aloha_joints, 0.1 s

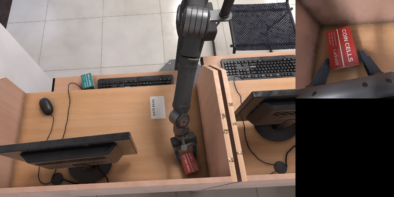R joints -77 64 67 56 21 -76, 127 770 779, -17 63 -76, 97 25 0, 74. Camera 274 948 1951, 2 -39 -92, -100 5 -4
[-1.346, 1.111, 1.172, 0.980, 0.370, -1.326, 0.67]

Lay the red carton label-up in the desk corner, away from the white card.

[-1.338, 1.036, 1.224, 0.954, 0.385, -1.301, 0.67]
